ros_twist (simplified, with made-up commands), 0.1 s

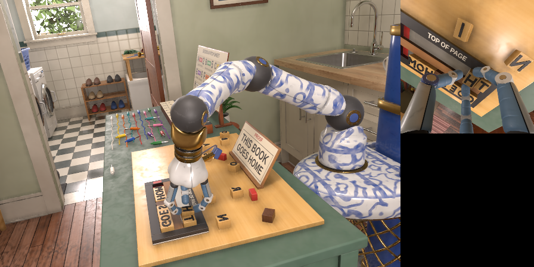R 583 192 51, 10 -23 -97, 0 97 -23, 26, tips 0 -18 145, 20 9 146, -21 8 146. Base. Camera 645 862 480, -16 -92 -35, -97 21 -11

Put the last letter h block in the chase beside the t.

twist: {linear: {x: 0.011, y: 0.005, z: -0.016}, angular: {x: 0.03, y: 0.31, z: 0.00}}
gripper: {position: 0.012}
thumb: {thumb_x: 0.000, thumb_y: 0.000, thumb_z: 0.000}
index: {index_x: 0.000, index_y: 0.000, index_z: 0.000}
middle: {middle_x: 0.000, middle_y: 0.000, middle_z: 0.000}
cmd_vel: {linear: {x: 0.000, y: 0.000}, angular: {z: 0.00}}
